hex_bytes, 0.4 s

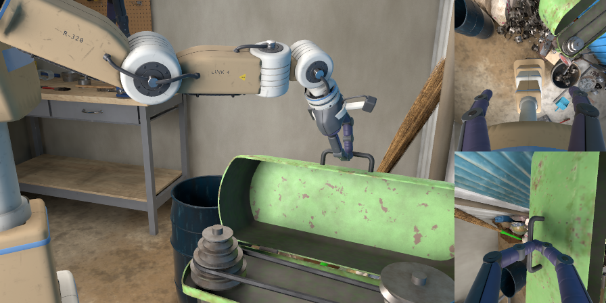R 247 275 828, 46 80 39, -37 57 -73, 0, tips 0 0 138, 0 8 147. L -226 60 902, 0 100 0, 42 0 -91, 126, tips 0 75 146, 0 -74 147. Camera 1366, 0 32 95, 100 2 0

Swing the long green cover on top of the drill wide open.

7E97DD83E7F38027FCF918008008008008217F98177F38038008007FD000800800800800800800
